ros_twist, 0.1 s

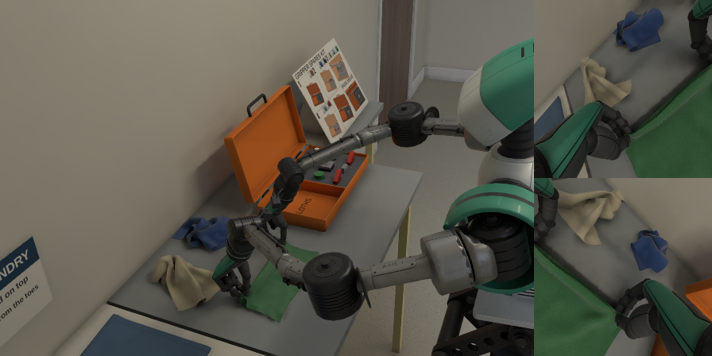R 604 -73 832, -33 -3 -94, 94 9 -33, 1, tips 16 41 123, 23 56 125, 6 57 124, -10 43 56, -22 42 51. L 605 148 831, -33 3 -94, -94 9 33, 0, tips 16 -43 123, 24 -56 125, 5 -55 124, -10 -43 56, -22 -42 51. Base. Camera 9 1129 1838, 39 -76 -51, -90 -43 -6

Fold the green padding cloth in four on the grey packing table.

right_twist: {linear: {x: 0.020, y: -0.001, z: -0.012}, angular: {x: 0.00, y: 0.00, z: 0.00}}
right_gripper: {position: 0.000}
right_thumb: {thumb_x: 0.000, thumb_y: 0.000, thumb_z: 0.000}
right_index: {index_x: 0.000, index_y: 0.000, index_z: 0.000}
right_middle: {middle_x: 0.000, middle_y: 0.000, middle_z: 0.000}
right_ring: {ring_x: 0.000, ring_y: 0.000, ring_z: 0.000}
right_little: {little_x: 0.000, little_y: 0.000, little_z: 0.000}
left_twist: {linear: {x: 0.023, y: 0.000, z: -0.012}, angular: {x: -0.05, y: 0.10, z: 0.00}}
left_gripper: {position: 0.000}
left_thumb: {thumb_x: 0.000, thumb_y: 0.000, thumb_z: 0.000}
left_index: {index_x: 0.000, index_y: 0.000, index_z: 0.000}
left_middle: {middle_x: 0.000, middle_y: 0.000, middle_z: 0.000}
left_ring: {ring_x: 0.000, ring_y: 0.000, ring_z: 0.000}
left_little: {little_x: 0.000, little_y: 0.000, little_z: 0.000}
cmd_vel: {linear: {x: 0.000, y: 0.000}, angular: {z: 0.00}}
